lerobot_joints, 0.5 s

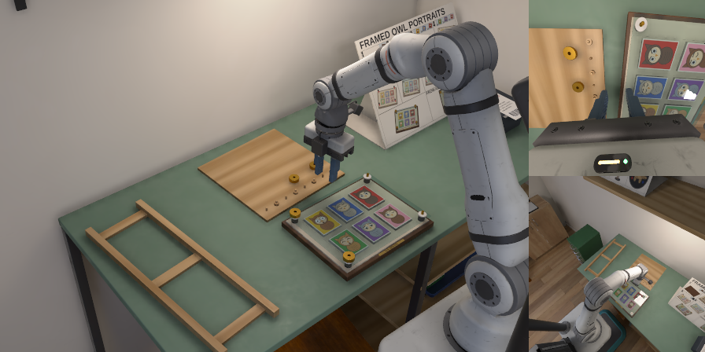R joints 1 24 107 0 48 77, 560 -8 85, 0 0 -100, -98 -20 0, 32. Torso joints 508. Base. Camera -319 810 1032, 63 -46 -63, -58 -81 0
{"j1.pos": 1.0, "j2.pos": 24.4, "j3.pos": 107.4, "j4.pos": 0.3, "j5.pos": 48.2, "j6.pos": 77.0, "grip.pos": 29, "t1.pos": 507.8, "forward.pos": 0.0, "left.pos": 0.0, "turn_left.pos": 0.0}

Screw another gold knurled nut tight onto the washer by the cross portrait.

{"j1.pos": 5.7, "j2.pos": 38.0, "j3.pos": 86.3, "j4.pos": -0.1, "j5.pos": 55.7, "j6.pos": 39.5, "grip.pos": 29, "t1.pos": 507.8, "forward.pos": 0.2, "left.pos": 0.0, "turn_left.pos": 0.0}
